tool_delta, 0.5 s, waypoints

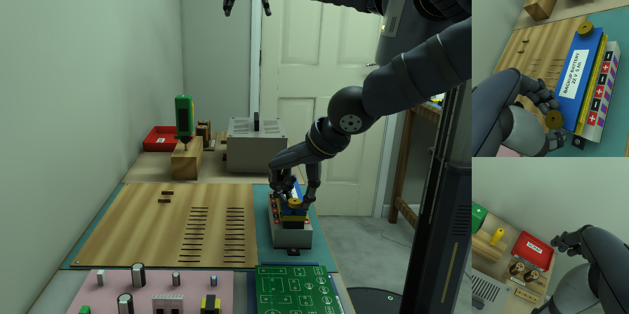R 35 -7 1182, 0 100 0, -100 0 6, 96, tips 15 -12 123, 21 106 124, 4 106 125, -13 107 122, -28 104 102. L 115 330 649, 0 100 0, 69 0 -72, 28, tips 15 -25 125, 24 -68 126, 6 -68 126, -10 -40 66, -22 -39 60. Base. Camera 430, 0 35 94, 100 -1 0

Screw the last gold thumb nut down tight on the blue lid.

R500500500 L500500500500500459478t500490498i499506499m500507499r500500499l501500499 B500500500
